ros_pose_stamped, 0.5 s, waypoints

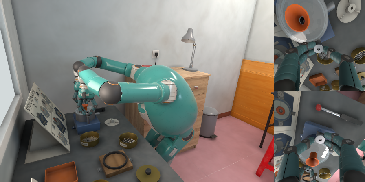R 512 -94 909, 0 0 -100, -87 -50 0, 26, tips 0 -22 145, 12 20 146, -12 22 147. L 485 56 908, 0 0 -100, -93 38 0, 17, tips 0 17 144, 12 -17 146, -12 -18 146. Base. Camera 500 985 1348, -30 -90 -33, -95 31 2
right_pose: {position: {x: 0.5118, y: -0.0936, z: 0.9093}, orientation: {x: 0.866, y: -0.499, z: -0.002, w: 0.000}}
right_gripper: {position: 0.0258}
right_thumb: {thumb_x: 0.0000, thumb_y: -0.0218, thumb_z: 0.1447}
right_index: {index_x: 0.0115, index_y: 0.0203, index_z: 0.1463}
right_middle: {middle_x: -0.0115, middle_y: 0.0220, middle_z: 0.1465}
left_pose: {position: {x: 0.4848, y: 0.0563, z: 0.9080}, orientation: {x: 0.559, y: -0.829, z: -0.002, w: 0.001}}
left_gripper: {position: 0.0174}
left_thumb: {thumb_x: 0.0000, thumb_y: 0.0171, thumb_z: 0.1441}
left_index: {index_x: 0.0115, index_y: -0.0172, index_z: 0.1456}
left_middle: {middle_x: -0.0115, middle_y: -0.0177, middle_z: 0.1455}
base: {forward: 0.0000, left: 0.0000, turn_left: 0.000}

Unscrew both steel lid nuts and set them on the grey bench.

right_pose: {position: {x: 0.5116, y: -0.0958, z: 0.9091}, orientation: {x: 0.481, y: -0.877, z: -0.001, w: -0.001}}
right_gripper: {position: 0.0302}
right_thumb: {thumb_x: 0.0000, thumb_y: -0.0240, thumb_z: 0.1447}
right_index: {index_x: 0.0115, index_y: 0.0236, index_z: 0.1463}
right_middle: {middle_x: -0.0115, middle_y: 0.0230, middle_z: 0.1465}
left_pose: {position: {x: 0.4853, y: 0.0542, z: 0.9090}, orientation: {x: 0.913, y: -0.408, z: -0.002, w: 0.001}}
left_gripper: {position: 0.0017}
left_thumb: {thumb_x: 0.0000, thumb_y: -0.0082, thumb_z: 0.1321}
left_index: {index_x: 0.0115, index_y: 0.0019, index_z: 0.1375}
left_middle: {middle_x: -0.0115, middle_y: 0.0014, middle_z: 0.1374}
base: {forward: 0.0001, left: -0.0001, turn_left: 0.000}
